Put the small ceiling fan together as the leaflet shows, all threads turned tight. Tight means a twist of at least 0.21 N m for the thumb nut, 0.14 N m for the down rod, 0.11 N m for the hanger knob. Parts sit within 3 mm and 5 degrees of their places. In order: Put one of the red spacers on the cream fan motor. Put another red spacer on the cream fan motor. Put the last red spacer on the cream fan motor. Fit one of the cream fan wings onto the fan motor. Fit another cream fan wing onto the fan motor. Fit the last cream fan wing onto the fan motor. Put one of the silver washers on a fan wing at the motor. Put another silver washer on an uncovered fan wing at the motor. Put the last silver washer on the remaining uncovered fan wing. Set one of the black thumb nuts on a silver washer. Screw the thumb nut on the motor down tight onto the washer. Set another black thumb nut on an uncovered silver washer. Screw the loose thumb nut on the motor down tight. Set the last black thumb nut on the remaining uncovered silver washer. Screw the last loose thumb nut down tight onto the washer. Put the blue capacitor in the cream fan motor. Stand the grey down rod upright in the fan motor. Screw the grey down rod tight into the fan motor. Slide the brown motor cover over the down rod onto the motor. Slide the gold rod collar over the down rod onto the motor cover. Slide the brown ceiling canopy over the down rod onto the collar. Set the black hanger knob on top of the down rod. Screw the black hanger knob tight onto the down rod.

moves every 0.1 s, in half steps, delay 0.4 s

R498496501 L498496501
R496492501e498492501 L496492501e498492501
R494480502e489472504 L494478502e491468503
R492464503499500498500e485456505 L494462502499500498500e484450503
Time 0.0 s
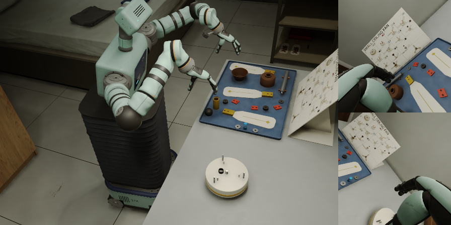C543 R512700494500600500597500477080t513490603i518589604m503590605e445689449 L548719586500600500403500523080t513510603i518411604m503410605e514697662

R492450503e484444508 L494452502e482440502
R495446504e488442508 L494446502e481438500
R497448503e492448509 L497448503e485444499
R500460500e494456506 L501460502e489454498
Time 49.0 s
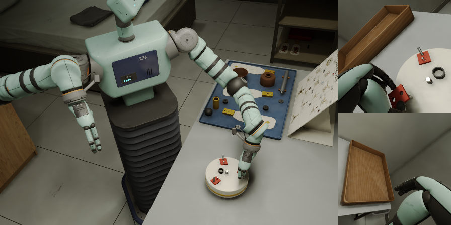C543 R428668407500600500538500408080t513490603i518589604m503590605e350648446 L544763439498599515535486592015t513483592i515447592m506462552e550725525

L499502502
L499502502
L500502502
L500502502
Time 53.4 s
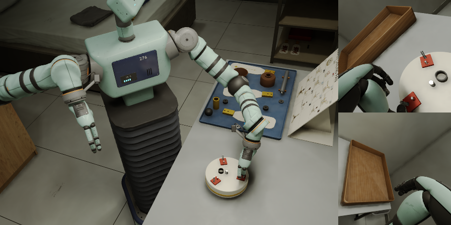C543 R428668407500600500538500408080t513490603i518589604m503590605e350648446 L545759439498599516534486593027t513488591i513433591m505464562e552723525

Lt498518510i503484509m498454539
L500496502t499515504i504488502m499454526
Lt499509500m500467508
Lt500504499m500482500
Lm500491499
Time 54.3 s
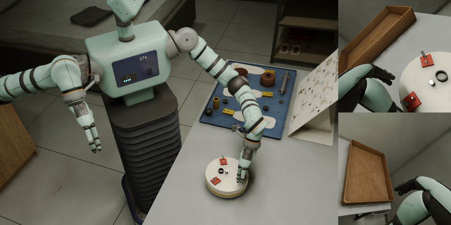C543 R428668407500600500538500408080t513490603i518589604m503590605e350648446 L545759439498599516534486593080t513510603i517414605m503414606e552723525

L498476568499532502500t499494500i500499499m500505500e519500545
L499486591499536502500i500497498m500504500e519504565
L501494609499540502500i500497498e521502581
L501498617499544504500t500497501i500496499e519498588
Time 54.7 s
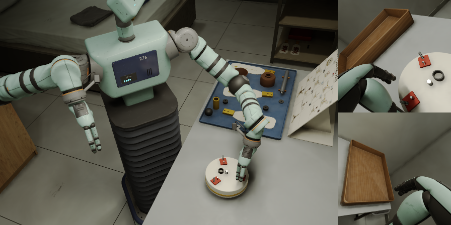C543 R428668407500600500538500408080t513490603i518589604m503590605e350648446 L545756442499599515541487590077t513507604i517419607m503415605e554722528

L500504621499548506500t501500500i500493498e515494591
L500508623499548506500i500497498e511488590
L500510623501548504500t500501500i500498499e505484589
L502512623501550504500e501482584
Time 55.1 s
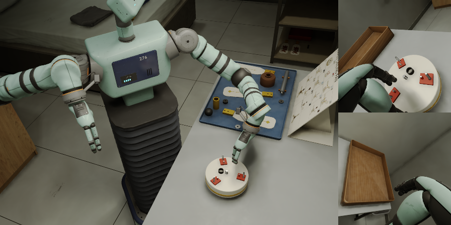C543 R428668407500600500538500408080t513490603i518589604m503590605e350648446 L545753462502599513565489575069t512501604i517421607m503419605e559722546

L502516623501550504500e497480583
L502518623503550505500e494476579
L502518623503550505500i501494498e491474574
L502522623503550503500t500495501i500496499m500502500e486474573
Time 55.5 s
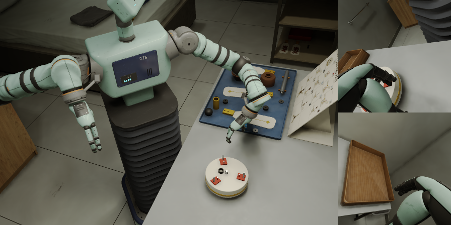C543 R428667407500600500538500408080t513490603i518589604m503590605e351648445 L545755488503599510588492547069t513501605i517420607m503419605e560719566

L502526621503552503500t500491501i500499500m500503500e482476570
L501528617503550503500t500489501i500501500m500504500e478478563
L501530609503548503500t500492500i500502500e474484555
L502532594505542503500t500495500i500502500m500502500e474492545
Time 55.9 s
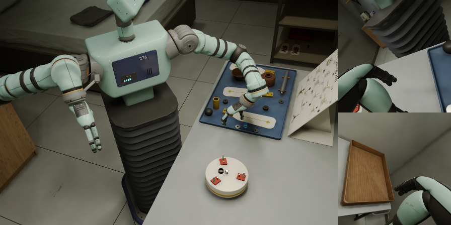C543 R428668407500600500538500408080t513490603i518589604m503590605e351648445 L546760515504600509599495512069t513501605i517420607m503419605e557714584

L501532576504536501500t500510499i500497499m500497500
L501532555502528500500i500497499
L500528533502518500500i500498499
L498520517502510500500i500500499
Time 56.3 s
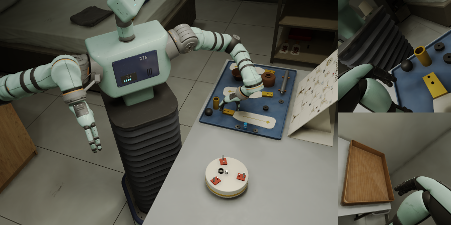C543 R428667407500600500538500408080t513490603i518589604m503590605e351648445 L547767539504600508597498475056t513491606i517421607m503423605e551711597

L497508507i500501499
hold
hold
hold
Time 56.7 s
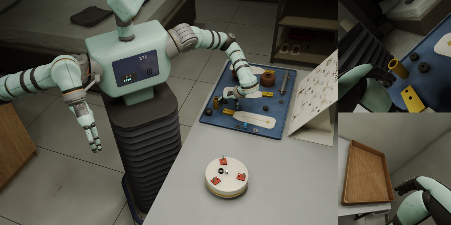C543 R428668407500600500538500408080t513490603i518589604m503590605e351648445 L547774549505599509591499458068t513501605i517419606m503420605e547713600

L499512502500502500500
L499526502
L499530502
L500526502t500499500i500504501m500503500
L499520502t500493500i500510501m500508500
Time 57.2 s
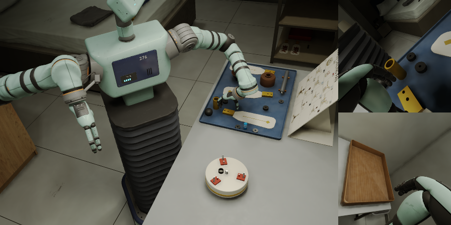C543 R428668407500600500538500408080t513490603i518589604m503590605e351648445 L547775549506599509590499457069t513501605i517420605m503420605e547714600

L498512500t500490500i500513500m500512500e487518497
L498506500t500490500m500512500
Lt500491500i500496500m500505500
Lt500501500i501500500m500500499
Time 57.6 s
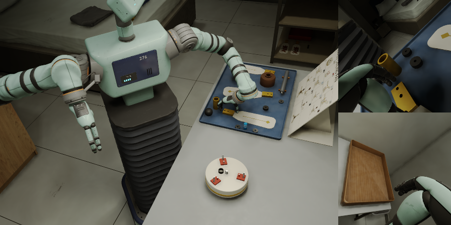C543 R428668407500600500538500408080t513490603i518589604m503590605e351648445 L547782550505599509590499457066t513501605i517422605m503422605e544719599

Lt500491499i500507499m500503499
Lt501481498i500516498m500508498
Lt501472496i499518497m500510498
hold
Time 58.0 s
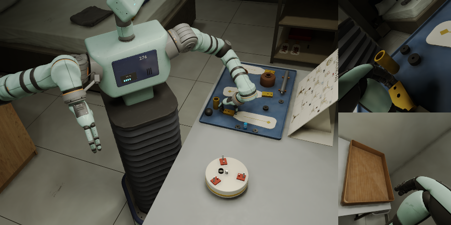C543 R428668407500600500538500408080t513490603i518589604m503590605e351648445 L547783549506599509590499457053t513495605i517428606m503430606e543721598

Lt502471495i499518497m500511498
hold
L499498502
L499494502
L499488502
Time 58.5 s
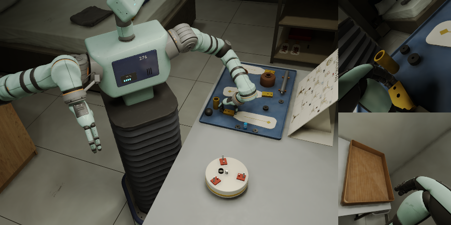C543 R428668407500600500538500408080t513490603i518589604m503590605e351648445 L547783549506599509590498457049t513493605i517432605m503431605e543721598

L498480500
L498476500
L499472502
L499470502
L498472500
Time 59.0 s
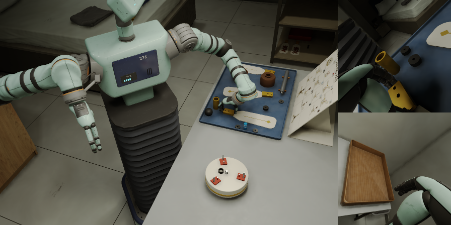C543 R428668407500600500538500408080t513490603i518589604m503590605e351648445 L547781550506599509590499457049t513493605i517432605m503431605e544719599

L500478500
L498486500
hold
L499496502
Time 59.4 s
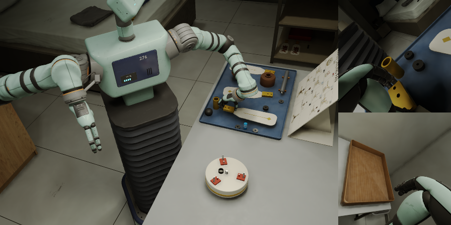C543 R428668407500600500538500408080t513490603i518589604m503590605e351648445 L547776550506599509590499457049t513493605i517432605m503431605e547714600

hold
L498494500500498498500
L499476494500488498500
L496458484500476500500
L490450467498466500500t501472495m501511498e512484497
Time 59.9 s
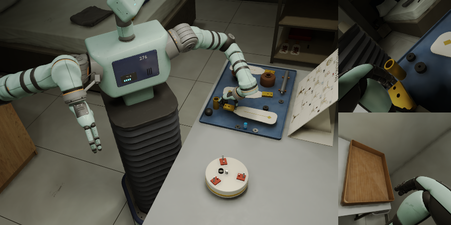C543 R428668407500600500538500408080t513490603i518589604m503590605e351648445 L547774550505599509590499457049t513493605i517432605m503431605e547713600

L486450450498458499500
L485454438500450500500
L485458429500448500500
L484464422498448500500
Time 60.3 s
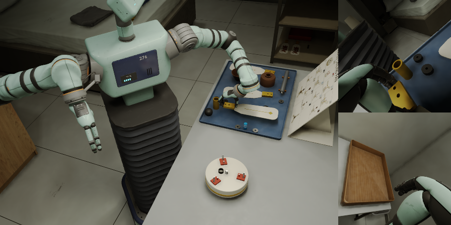C543 R428668407500600500538500408080t513490603i518589604m503590605e351648445 L546767545504599510596499472049t513493605i517432605m503431605e550710600

L481468420498448499500e506526472
L481472420498446499500
L480476416498446499500
L480478416498448500500
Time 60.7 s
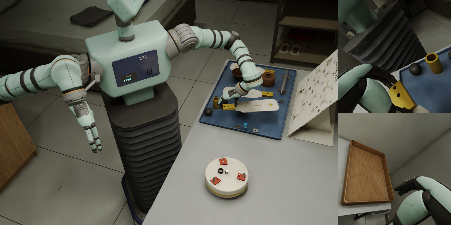C543 R428668407500600500538500408080t513490603i518589604m503590605e351648445 L543759530500599511599499510049t513493605i517432605m503431605e553709595

L482482416498448500500
L482484414498446499500e498534455
L482486414498446499500e495536454
L482488416498446499500e498532449
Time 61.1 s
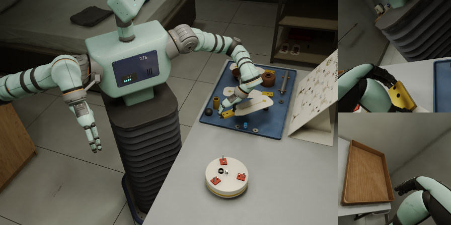C543 R428667407500600500538500408080t513490603i518589604m503590605e351648445 L539754512497599510588498548049t513493605i517432605m503431605e555715588

L483492418498448499500e498532447
L481494418498448499500e495532442
L483498420500446498500e492530438
L484502422500446498500e487532435
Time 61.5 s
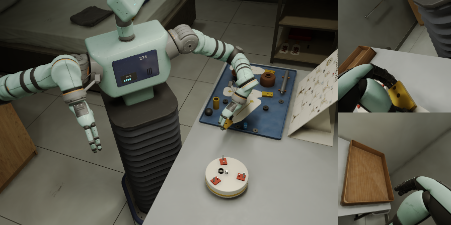C543 R428668407500600500538500408080t513490603i518589604m503590605e351648445 L535751493493599508561498579049t513493605i517432605m503431605e555722577

L485506426498448499500e481536435
L485514436498452499500e472536443
L488522449500458498500e469534454
L493524469500470498500
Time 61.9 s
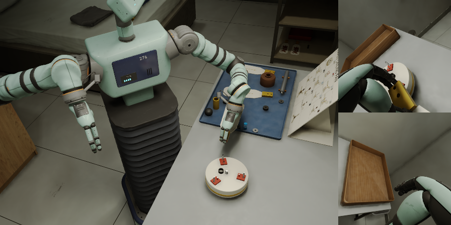C543 R428668407500600500538500408080t513490603i518589604m503590605e351648445 L532752475491599505526497597049t513493605i517432605m503431605e554728564

L494524485500482498500
L497516497500490498500
hold
hold
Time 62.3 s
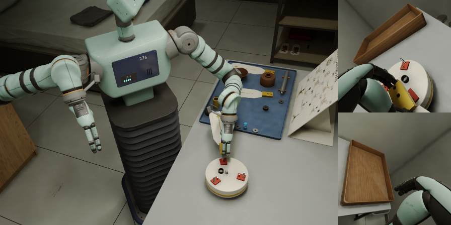C543 R428668407500600500538500408080t513490603i518589604m503590605e351648445 L530756463490600502495498600049t513493605i517432605m503431605e548735554

hold
L499498502
L497500505501498498500
L497500503
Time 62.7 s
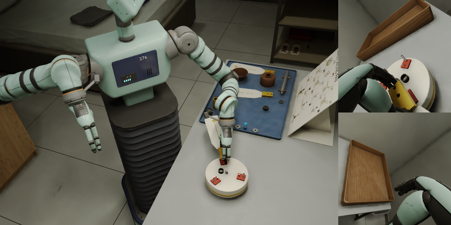C543 R428668407500600500538500408080t513490603i518589604m503590605e351648445 L530759463491600501491498600049t513493605i517432605m503431605e546737554

L498500500
L500500500
L500500500
L500500502
L500500502
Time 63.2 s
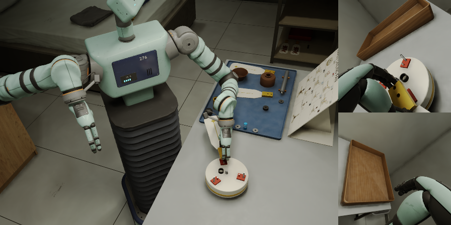C543 R428668407500600500538500408080t513490603i518589604m503590605e351648445 L529759463492600501490498599049t513493605i517432605m503431605e545737554

L500502502
L499502502
L499502502
L500502502
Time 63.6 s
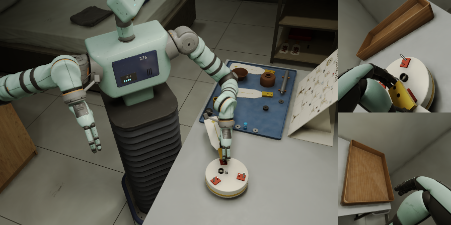C543 R428668407500600500538500408080t513490603i518589604m503590605e351648445 L529760462492600501490498599049t513493605i517432605m503431605e545737554

hold
L499498502
hold
hold
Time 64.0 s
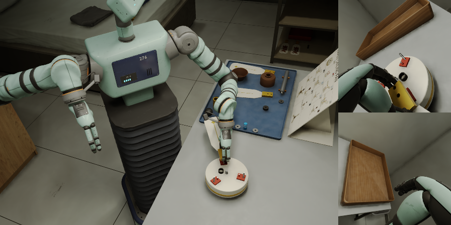C543 R428668407500600500538500408080t513490603i518589604m503590605e351648445 L529761462492600501490498599049t513493605i517432605m503431605e545738555

L500502502
L500508502500498500500
L500510502
L499512502
